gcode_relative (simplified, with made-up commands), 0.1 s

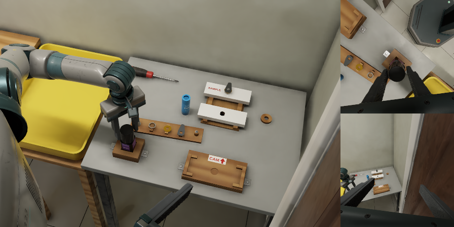R 429 -178 664, 64 57 -52, 62 -78 -9, 128. L 357 401 116, 0 0 -100, -95 -33 1, 53. Base. Camera 287 -406 1260, 16 58 -80, 97 -25 1

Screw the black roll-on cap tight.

T2 G91 G1 X0.0 Y0.0 Z0.0 A0.0 B0.0 C0.0 S35.7
